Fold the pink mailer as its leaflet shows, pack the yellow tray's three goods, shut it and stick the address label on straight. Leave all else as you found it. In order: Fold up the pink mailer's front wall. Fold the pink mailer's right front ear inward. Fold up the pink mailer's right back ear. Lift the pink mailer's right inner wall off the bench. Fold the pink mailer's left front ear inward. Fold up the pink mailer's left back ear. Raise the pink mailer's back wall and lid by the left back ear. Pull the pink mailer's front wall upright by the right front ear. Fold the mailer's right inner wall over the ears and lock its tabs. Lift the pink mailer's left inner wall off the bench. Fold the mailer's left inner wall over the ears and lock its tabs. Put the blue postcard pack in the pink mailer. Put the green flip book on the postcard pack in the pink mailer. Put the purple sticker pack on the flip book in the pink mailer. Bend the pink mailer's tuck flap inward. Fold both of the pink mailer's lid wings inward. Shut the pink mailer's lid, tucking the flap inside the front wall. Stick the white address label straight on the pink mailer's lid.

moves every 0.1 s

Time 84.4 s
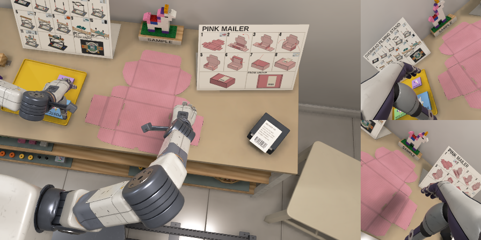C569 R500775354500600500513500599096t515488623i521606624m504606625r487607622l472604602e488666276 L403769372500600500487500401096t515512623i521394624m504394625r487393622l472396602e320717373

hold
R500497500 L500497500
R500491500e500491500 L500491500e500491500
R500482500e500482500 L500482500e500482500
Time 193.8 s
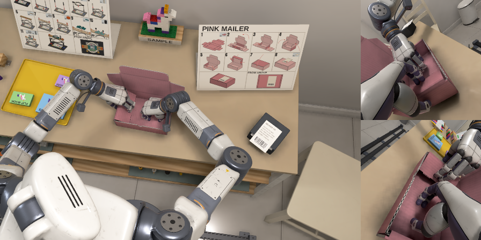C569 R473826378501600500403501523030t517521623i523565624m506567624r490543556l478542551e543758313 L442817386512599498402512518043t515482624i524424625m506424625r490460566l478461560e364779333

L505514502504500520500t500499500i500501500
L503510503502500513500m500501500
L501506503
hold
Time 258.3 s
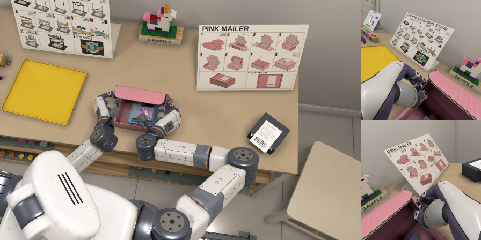C569 R488795377481559578595491530001t519540624i525559627m506552625r490543556l478542551e549755310 L440794387547558567577510438001t520459624i525440628m507446625r490457556l478459551e374796293

R497527486506498500500e497527476 L500529485504503499500
R500526489504497500500e499523476 L497528489503503499500
R500517494502497500500e500514484 L498519494
R499508499501498500500
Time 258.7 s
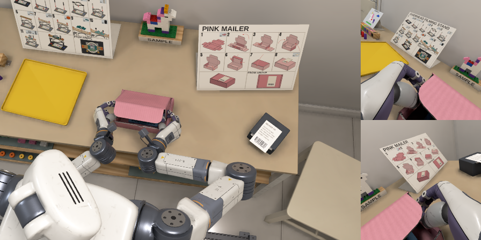C569 R488803372480554582594488531001t516539624i525558627m506552625r490543556l478542551e549764301 L438803382548553570577513437001t517461624i524443627m507447625r490457556l478459551e368795286

R498502502
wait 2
Rt499506498i499494498m500498499
R498502501t499500500i500499500m500499500e499504494
Rt500498500i500502500m500502500e499506491
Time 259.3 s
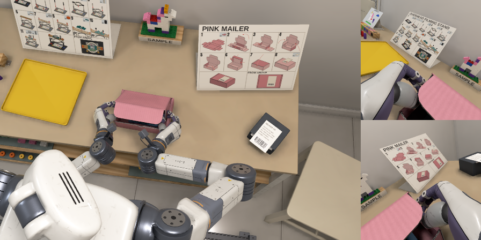C569 R488803372480554582594488531002t516538624i525558627m506553625r490543556l478542551e549765300 L438803382548553570577513437001t517461624i524443627m507447625r490457556l478459551e368795286

R498501499t500496500i500504500m500504500
R497501491t500489500i500509499m500512500r500499502l500499501e499510487
R496501483t499478500i499517498m500523500r500498504l501497503e499515479 Lt497489496i497515494m499503498
R497500478t499479500i498524496m500521500r500499503l500499504e500516475 L502504500
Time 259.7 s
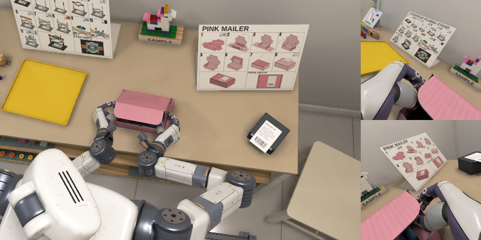C569 R487804368479554581594488532024t516527624i525568626m506565625r490542558l478541552e548769295 L439803382549553570577512437001t517461624i525443627m506448625r490457556l478459551e368795286

R502498479i498515498m500516500r500499506l500499503e503511474 Lm500501499
R517496483i499505500l501499505e512504468
R532493489500500500500i500498501r500499505e522495463
R535490496498498499500r500500502l501500504e525488467
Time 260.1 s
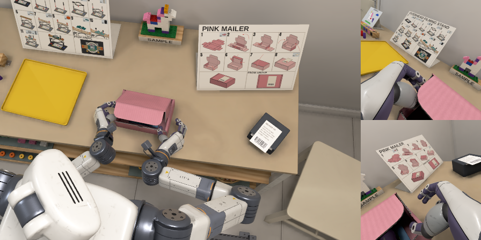C569 R493802361479554581594488532053t515513624i524582625m506581625r490540564l479539558e553771282 L439803382549553569576512437000t517462624i525444626m506448624r490457556l478459551e368795286

R529486502496496498500r500500502l500500502
R516482511493492496500i500499500 Lt497488496i496515494m500500501
R506478518489488493500
R499476521487486492500
